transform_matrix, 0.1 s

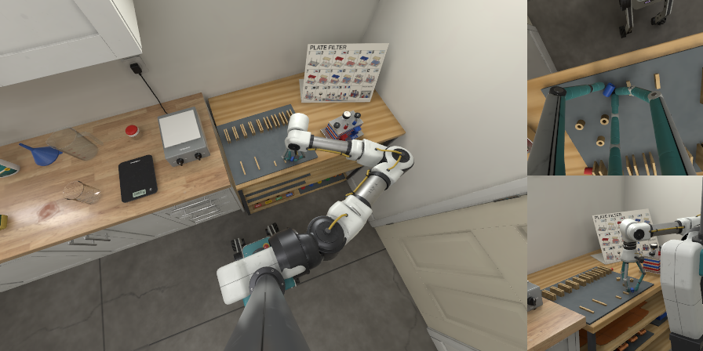R 455 -328 22, 0 -1 -100, 72 69 0, 17, tips 0 -30 200, 6 3 199, -6 3 199. Base. Camera 67 -30 978, 34 -13 -93, -36 -93 0
matrix: -0.692 0.722 -0.001 0.455 0.722 0.692 -0.005 -0.328 -0.003 -0.005 -1.000 0.022; gripper: 0.017; thumb: 0.000 -0.030 0.200; index: 0.006 0.003 0.199; middle: -0.006 0.003 0.199
base: 0.000 0.000 0.000

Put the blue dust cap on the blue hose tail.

matrix: -0.691 0.722 -0.001 0.455 0.722 0.691 -0.005 -0.328 -0.003 -0.004 -1.000 0.022; gripper: 0.010; thumb: 0.000 -0.020 0.199
